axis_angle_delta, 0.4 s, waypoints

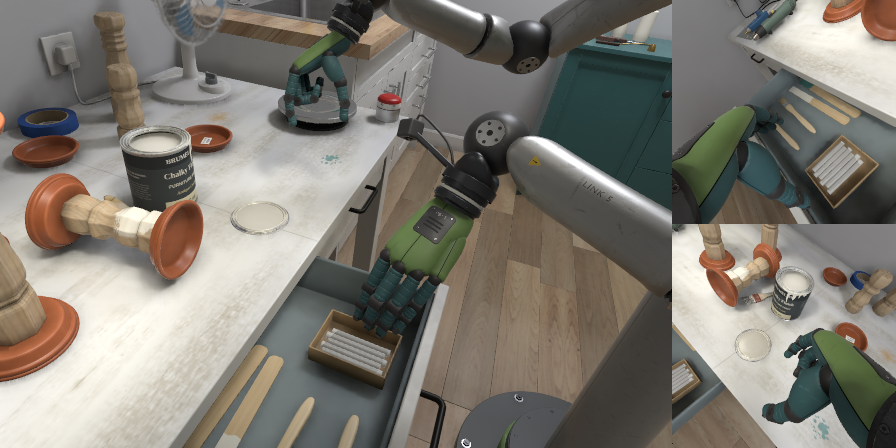R 677 -188 289, -17 34 -92, 98 2 -17, 49, tips 15 3 124, 15 91 125, 6 44 74, -10 40 66, -22 39 59. L 568 122 185, 10 -10 -99, -65 -76 1, 96, tips 15 12 123, 21 -106 124, 4 -106 125, -12 -107 121, -28 -104 103. Camera 673 542 586, -5 -81 -58, -100 1 8

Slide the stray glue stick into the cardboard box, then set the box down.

done
